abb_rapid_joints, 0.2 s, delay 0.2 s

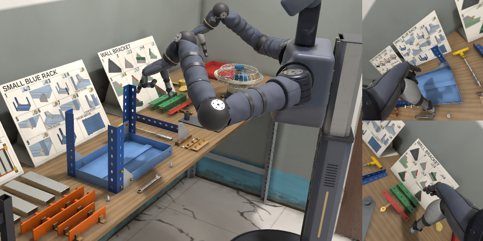R joints 65 64 -36 117 -112 96 -140, 507 -319 1060, 0 0 -100, 100 0 0, 96, tips 15 -12 123, 21 106 124, 4 106 125, -13 107 122, -28 104 102. L joints 79 50 -54 114 62 -97 53, 537 219 1054, 0 0 -100, -100 0 0, 72, tips 15 12 123, 16 -105 124, 6 -44 75, -10 -40 67, -21 -38 63. Torso joints 635. Base. Camera 124 1770 1638, 18 -90 -39, -97 -22 5
T_ROB_R: MoveAbsJ [65.3,64.2,-35.9,116.7,-112.3,95.8,-140.5], vmax, fine, tool0;
T_ROB_R: g_MoveTo 96.0;
T_ROB_R: Set_thumb [14.9,-12.0,123.1];
T_ROB_R: Set_index [21.1,105.6,124.2];
T_ROB_R: Set_middle [3.9,106.3,125.3];
T_ROB_R: Set_ring [-12.5,106.7,121.6];
T_ROB_R: Set_little [-28.2,104.3,102.2];
T_ROB_L: MoveAbsJ [79.0,50.4,-54.3,114.4,62.2,-97.4,52.8], vmax, fine, tool0;
T_ROB_L: g_MoveTo 71.8;
T_ROB_L: Set_thumb [15.2,12.3,123.0];
T_ROB_L: Set_index [15.5,-105.5,123.8];
T_ROB_L: Set_middle [6.4,-43.6,74.8];
T_ROB_L: Set_ring [-10.2,-40.2,67.4];
T_ROB_L: Set_little [-21.5,-38.3,62.8];
Set_torso [635.1];
Set_base [0.0,0.0,0.0];

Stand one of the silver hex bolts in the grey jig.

T_ROB_R: MoveAbsJ [65.4,64.1,-35.9,116.7,-112.4,95.9,-140.5], vmax, fine, tool0;
T_ROB_L: MoveAbsJ [81.2,51.3,-52.4,109.5,65.0,-97.1,46.3], vmax, fine, tool0;
T_ROB_L: g_MoveTo 46.3;
T_ROB_L: Set_thumb [15.3,-6.7,124.2];
T_ROB_L: Set_index [15.6,-84.8,125.1];
T_ROB_L: Set_middle [6.2,-43.0,75.2];
T_ROB_L: Set_ring [-10.5,-40.0,66.4];
T_ROB_L: Set_little [-20.7,-38.7,59.3];
